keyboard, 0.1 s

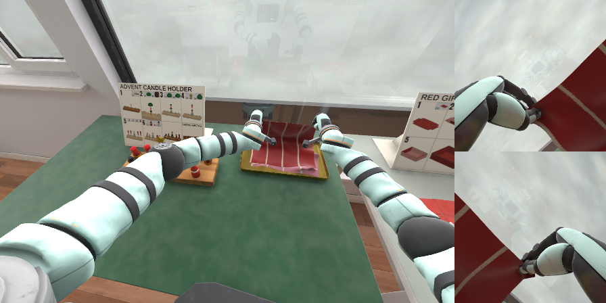R 345 443 562, 12 74 66, 13 -67 73, 0, tips 12 36 105, 18 40 105, 4 43 106. L 113 444 602, 12 74 66, -13 67 -73, 0, tips 17 -39 102, 19 -47 106, 4 -38 101. Base. Head 15 38. Camera 588, -3 72 69, 100 4 0

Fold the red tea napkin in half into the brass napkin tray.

R> a1 f1 s6 L> a1 f1 s6 k1
